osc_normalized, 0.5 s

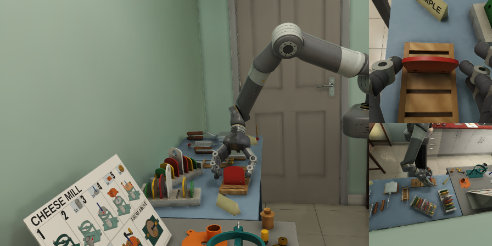R 525 312 909, -20 69 -70, 95 30 2, 88, tips 0 -55 176, 30 73 178, 0 56 178, -30 73 178. Base. Camera -89 1503 1395, 56 -80 -20, -83 -56 -8

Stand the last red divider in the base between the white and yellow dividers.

[0.000, 0.000, 0.000, 0.000, 0.000, 0.000, 0.17, 0.000, 0.025, -0.009, 0.000, 0.000, 0.000, 0.000, -0.060, -0.006, 0.000, 0.000, 0.000, 0.000, 0.000, 0.000]
